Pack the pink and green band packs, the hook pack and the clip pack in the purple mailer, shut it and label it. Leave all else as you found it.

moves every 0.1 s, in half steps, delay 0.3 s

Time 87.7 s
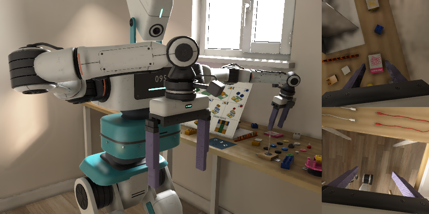C512 R512569408500600500423500436128e438512407 L648606633485597521582500558075e583536618

L497538505
L498542503
L499536502
L500520500
L501506498
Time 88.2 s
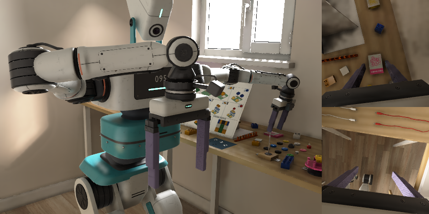C512 R512569408500600500423500436128e438512407 L647611634485597521581500559075e583536618

hold
L500500500
hold
hold
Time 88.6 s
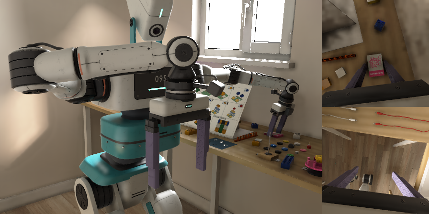C512 R512569408500600500423500436128e438512407 L647615634485597521581500559066e583536617

L500500500500500500497
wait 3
L500500500500500500497
hold
L500500500500500500497
